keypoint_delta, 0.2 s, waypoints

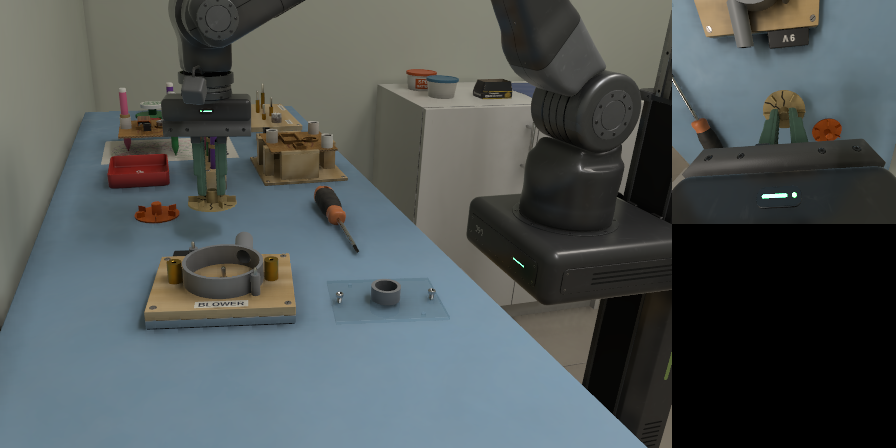R -162 276 793, 0 100 0, -99 0 -12, 14. Base. Camera 1172, 1 38 92, 100 -3 0

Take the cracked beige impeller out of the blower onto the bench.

R495520520486500498514500502 B500500500
